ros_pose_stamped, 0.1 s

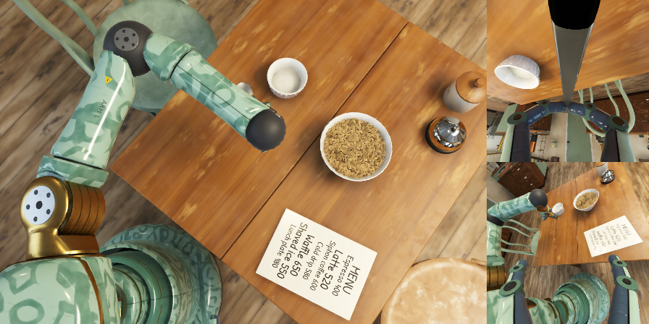R 322 -42 326, 24 72 -65, 69 -60 -41, 83, tips 0 -50 96, 0 49 97. L 374 358 115, -9 57 -82, -99 -15 0, 1, tips 0 5 84, 0 -7 85. Camera 335 49 896, 2 24 -97, 99 -11 -1
right_pose: {position: {x: 0.3219, y: -0.0416, z: 0.3261}, orientation: {x: -0.856, y: -0.301, z: -0.260, w: 0.332}}
right_gripper: {position: 0.0832}
right_thumb: {thumb_x: 0.0000, thumb_y: -0.0495, thumb_z: 0.0964}
right_index: {index_x: 0.0000, index_y: 0.0490, index_z: 0.0969}
left_pose: {position: {x: 0.3744, y: 0.3584, z: 0.1147}, orientation: {x: -0.723, y: 0.620, z: 0.231, w: 0.196}}
left_gripper: {position: 0.0015}
left_thumb: {thumb_x: 0.0000, thumb_y: 0.0055, thumb_z: 0.0840}
left_index: {index_x: 0.0000, index_y: -0.0069, index_z: 0.0846}

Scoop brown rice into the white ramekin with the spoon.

right_pose: {position: {x: 0.3220, y: -0.0416, z: 0.3259}, orientation: {x: -0.856, y: -0.301, z: -0.260, w: 0.332}}
left_pose: {position: {x: 0.3982, y: 0.3449, z: 0.1190}, orientation: {x: -0.634, y: 0.722, z: 0.186, w: 0.206}}
left_gripper: {position: 0.0000}
left_thumb: {thumb_x: 0.0000, thumb_y: 0.0016, thumb_z: 0.0814}
left_index: {index_x: 0.0000, index_y: 0.0000, index_z: 0.0806}
